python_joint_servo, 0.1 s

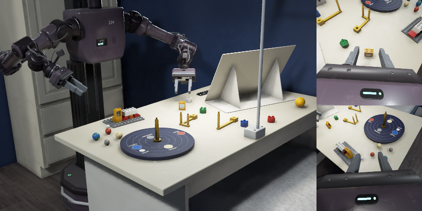R joints -9 66 31 100 -71 13 -127, 516 -402 181, 62 53 -58, 65 -76 0, 45. L joints 43 52 -50 103 -41 -9 -116, 587 98 86, 52 -63 -58, -77 -64 0, 51. Torso joints 622. Base. Camera 1848 -1189 604, -71 63 -31, 67 74 -3
right.servo_j([-0.155, 1.145, 0.540, 1.750, -1.236, 0.235, -2.217])
right.gripper.move(0.045)
left.servo_j([0.744, 0.911, -0.869, 1.802, -0.714, -0.158, -2.024])
left.gripper.move(0.051)
torso.move(0.622)
base.move(0.000, 0.000, 0.000)

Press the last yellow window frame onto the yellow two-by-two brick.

right.servo_j([-0.156, 1.143, 0.541, 1.756, -1.236, 0.232, -2.214])
left.servo_j([0.742, 0.914, -0.869, 1.799, -0.712, -0.154, -2.027])
